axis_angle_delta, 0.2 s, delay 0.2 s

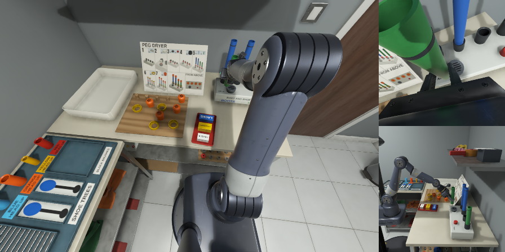R 655 -72 176, 69 -13 -71, -20 -98 -1, 31. Base. Head 0 56. Camera 12 153 643, 56 0 -83, 0 -100 0

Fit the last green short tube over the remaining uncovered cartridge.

position: 2.3 -9.9 1.1; rotation: -0.04 0.04 -1.00 5.6; gripper: 2.6
base: 0.0 0.0 0.0
